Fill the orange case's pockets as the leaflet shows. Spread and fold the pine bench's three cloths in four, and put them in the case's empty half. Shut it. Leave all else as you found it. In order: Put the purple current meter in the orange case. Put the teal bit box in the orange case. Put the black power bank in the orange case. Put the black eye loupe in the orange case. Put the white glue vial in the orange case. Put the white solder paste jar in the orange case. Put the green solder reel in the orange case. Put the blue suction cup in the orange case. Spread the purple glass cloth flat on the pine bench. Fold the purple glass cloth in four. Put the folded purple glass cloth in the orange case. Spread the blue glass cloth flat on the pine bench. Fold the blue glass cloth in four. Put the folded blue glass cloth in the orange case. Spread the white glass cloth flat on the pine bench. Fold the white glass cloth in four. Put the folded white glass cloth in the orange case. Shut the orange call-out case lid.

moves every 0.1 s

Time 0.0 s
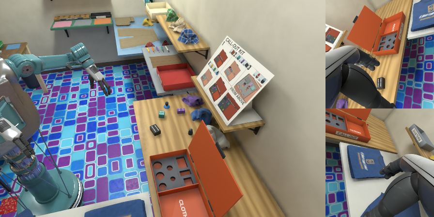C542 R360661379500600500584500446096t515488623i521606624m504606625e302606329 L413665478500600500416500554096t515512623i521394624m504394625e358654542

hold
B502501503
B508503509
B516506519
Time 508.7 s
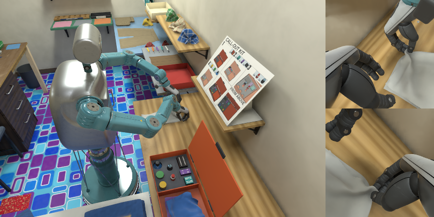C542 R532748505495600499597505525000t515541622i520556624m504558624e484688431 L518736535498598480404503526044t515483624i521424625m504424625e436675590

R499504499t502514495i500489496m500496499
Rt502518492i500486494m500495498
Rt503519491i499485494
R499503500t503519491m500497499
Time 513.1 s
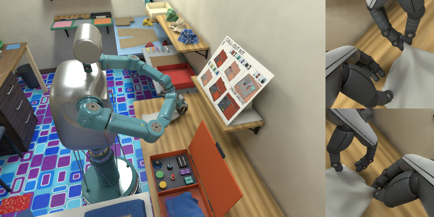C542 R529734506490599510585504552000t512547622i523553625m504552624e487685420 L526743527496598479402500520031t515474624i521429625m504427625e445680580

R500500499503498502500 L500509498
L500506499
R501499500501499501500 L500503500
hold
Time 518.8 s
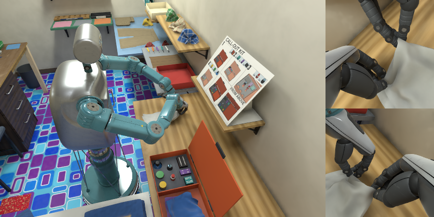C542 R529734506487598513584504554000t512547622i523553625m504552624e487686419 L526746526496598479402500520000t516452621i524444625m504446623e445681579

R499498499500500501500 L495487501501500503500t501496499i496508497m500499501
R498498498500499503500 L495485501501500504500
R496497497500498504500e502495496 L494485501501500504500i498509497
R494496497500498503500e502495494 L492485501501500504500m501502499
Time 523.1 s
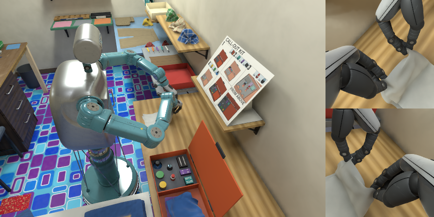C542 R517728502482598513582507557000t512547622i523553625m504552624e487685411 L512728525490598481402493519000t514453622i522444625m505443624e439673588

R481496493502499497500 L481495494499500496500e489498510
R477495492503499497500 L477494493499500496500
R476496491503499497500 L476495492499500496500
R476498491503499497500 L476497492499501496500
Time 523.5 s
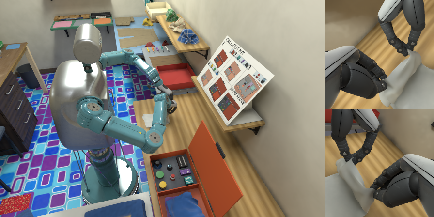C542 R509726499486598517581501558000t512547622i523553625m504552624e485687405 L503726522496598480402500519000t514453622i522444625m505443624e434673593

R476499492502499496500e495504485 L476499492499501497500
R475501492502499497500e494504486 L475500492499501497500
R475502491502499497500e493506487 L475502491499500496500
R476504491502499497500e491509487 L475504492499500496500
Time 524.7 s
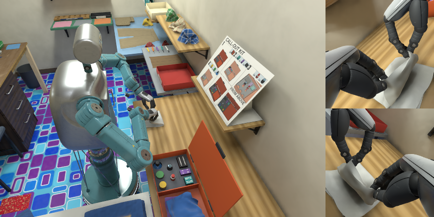C542 R480734490501596528578482560000t512547622i523553625m504552624e472700389 L475734513512596476404518522000t514453622i522445625m505443624e416685597

R484520495503499495500 L484519496499500495500
R487519496504499495500e484509490 L486519496499501495500e485511498
R490517496503499496500 L489517497499501495500e487509498
R493513497502499497500 L493513499499500496500e491507498
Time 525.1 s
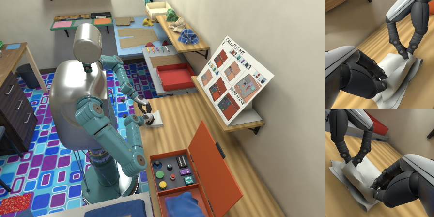C542 R475742489507594532576474560000t512547622i523553625m504552624e465704385 L469742511519595474406525522000t514453622i522445625m505443624e409690596

R496508499 L496509499e494505499
R498504500501500499500 L498504500500500499500
hold
L500500500
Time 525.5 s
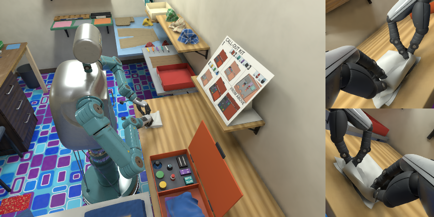C542 R474744488508594533575472560000t512547622i523553625m504552624e463705385 L468744511521594474406527522000t514453622i522445625m505443624e407692596

hold
hold
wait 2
R500500500499500501500t506518492i497485493m500494497 L500500500500500501500t502496498i498508497m500502499
R499500500498500502500t504507497i497492496m500498499 L499500500501500502500t502502501i499503499m499500500
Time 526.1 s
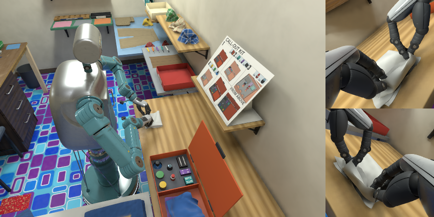C542 R474744488507594533575473560000t513546622i524553625m504552624e464705385 L468744511520594474406526522000t513454622i521445625m504443624e408692596

R497499500496500505500t503490502i498505500m500508501 L497500500502500506500t502513502i499495500m500495501
R495499499494501507500i497504500m500504501 L495499499503499509500t502511503i500496500m500498501
R494500499493501507500t504483503i498509500m500508501 L494499499503499510500t502516502i500490500m500493501
R494500499492501507500t502491501i499505500m500502500 L493500499503499510500t500506501i500497500m500498500
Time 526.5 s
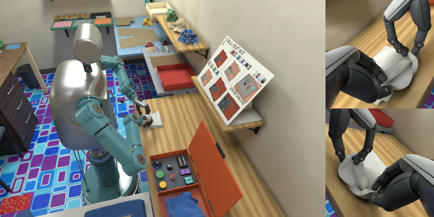C542 R471744488499597525578485561011t515534624i521560625m504559625e466705388 L466744511509597478403514521015t515468625i521438625m504438626e411691596

R493499499492501508500t500491500i500508500m500507500 L493500499503499510500t500507500i500494500m500494500
R492499498493501508500t500498500i500502500m500503500 L492499499503499510500t500501500i500499501m500498500
R492499498493501508500t500495500i500506500m500507500 L492499499503499510500t500504500i500495500m500495500
R492498498492501508500t500498500i500503500m500503500 L492498499503499510500t500502500i500498500m500498500
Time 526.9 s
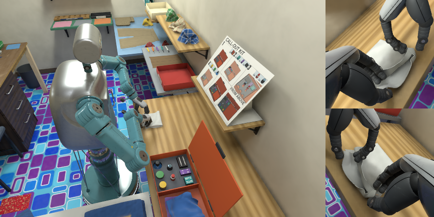C542 R468744487488598514579501561022t515528624i521566625m504565625e469704392 L462744511496598482402499520023t515472625i521434625m504434625e416690594

R493496499493501507500t500495500i500505500m500505500 L493496499503500509500t500504500i500496500m500496500
R494493500494501506500t500498500i500502500 L495493499503500508500t500502500i500499500m500499500
R495490499t500496500i500503500m500504500 L496490499t500504500i500497500m500497500
R497487499i500503500 L497487500t500502500m500499500
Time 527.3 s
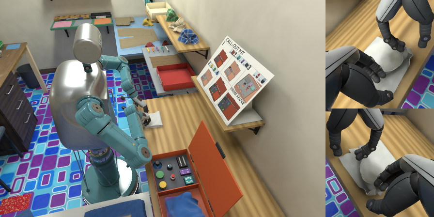C542 R465741486481598508580510560030t515524624i521569625m504570625e471704397 L459741511487598485403490520029t515475625i521431625m504431625e420688593

R502483501498503500500m500502500e509494510 L501483506500502500500t500503500i500497500m500497500e503486507
R505481504496506500500t500498500i500502500m500502500 L507480512501504499500
R509480507495508500500 L511478518502506498500t500502500i500498500m500498500
R511480508495509500500t500498500i500501500m500502500 L511477520501507497500t500502500m500498500
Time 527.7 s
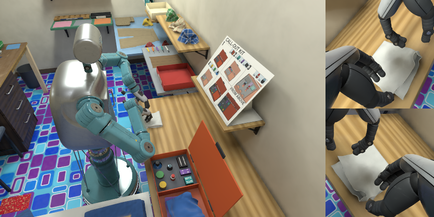C542 R468733488482598504585513552034t515522624i521572625m504572625e475702403 L462732516488599488404492526034t515478625i521428625m504429625e420681597

R515483510495510499500i500501500m500501500 L512478522500509496500
R518487513496510498500t500498500i500501500m500501500 L514482525500510495500t500502500i500499500
R522491515496509497500 L515486527500511494500i500499500m500499500
R523494516497509497500i500501500m500501500 L515488528499511493500i500498500m500499500
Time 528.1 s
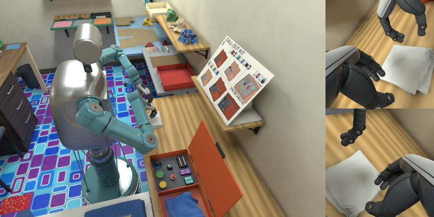C542 R476728493485599501591514539037t515521624i521573625m504573625e478699414 L468725527494599489408499540037t515479625i521427625m504427626e412671604

R524495517497509497500e507490523 L515489528499511493500i500499500
R523496517497509497500t500499500i500501500m500501500e509485522 L515489528499511494500t500501500i500499500m500499500
R522496516497509497500e511481520 L515490526499511494500
R519497513498507498500e511480516 L513492523499509495500
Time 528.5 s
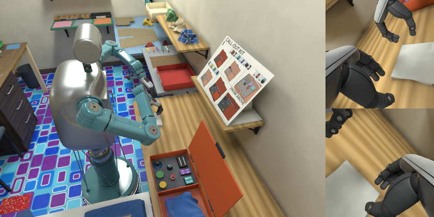C542 R485726499488599498596512526039t515520624i521574625m504574625e482694423 L475720538501599488416508554039t515480624i521426625m504426626e404664607

R513497509499505498500e509484511 L509494516499506496500
R508498505499503499500e506488507 L505496509499504497500
R504499503 L502498504
hold
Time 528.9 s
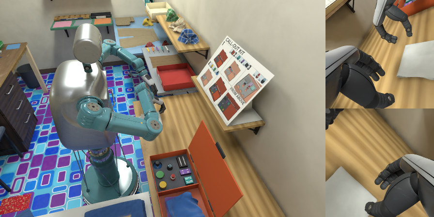C542 R488725502489599497597511522039t515520624i521574625m504574625e485688427 L477719541504599486419511557039t515480624i521426625m504426626e401663608

hold
hold
R501503501500501499500
R503507503
R505513506501502499500
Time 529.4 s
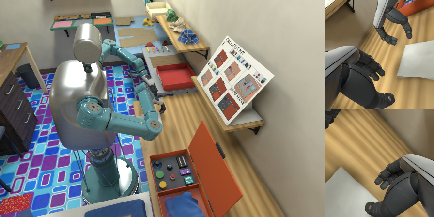C542 R489727502490599497597510521039t515520624i521574625m504574625e484689427 L477719541504599486419511557039t515480624i521426625m504426626e401663608

R508518508501503498500
R509521509501504498500
R509521510501503498500
R507520508500503498500
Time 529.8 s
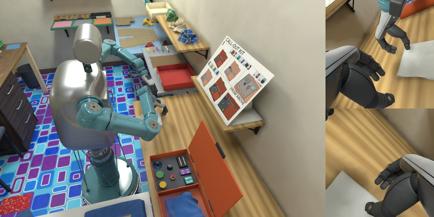C542 R493736506492600499598508517039t515520624i521574625m504574625e482692429 L477719541504599487419511557039t515480624i521426625m504426626e401663608

R505518506
R503516503
R501514501
R501512501501500500500e499502499
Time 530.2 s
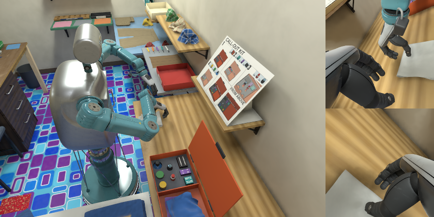C542 R494742507493600499599507515039t515520624i521574625m504574625e480695431 L477719541504599487419511557039t515480624i521426625m504426626e401663608

R500510501
R500507500
R500505500
hold
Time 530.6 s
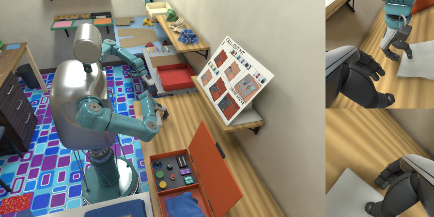C542 R494745508493600499599507515039t515520624i521574625m504574625e480695431 L477719541504599487419511557039t515480624i521426625m504426626e401663608

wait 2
R500500500
R500502500
R500503500
R500503500
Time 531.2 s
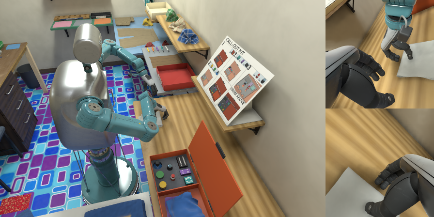C542 R494746508493600499599507515039t515520624i521574625m504574625e480695431 L477719541504599487419511557039t515480624i521426625m504426626e401663608

R500503500t501501500
R500503500t501505500i500497500m500498500
R499503500t500502500i500498500
R499503500t500503500i500498500
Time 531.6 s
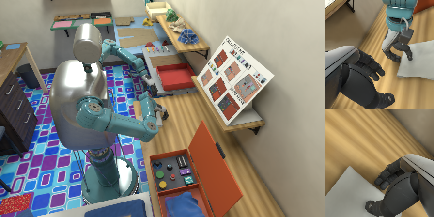C542 R494747508493600499599507515035t515523624i521572625m504573625e479696431 L477719541504599487419511557039t515480624i521426625m504426626e401663608

R500503499t500509498i500494499m500496499
R500504499t501512498i500492499m500496499
Rt501514497i500490498m500495499
Rt501510498i500492498m500496499
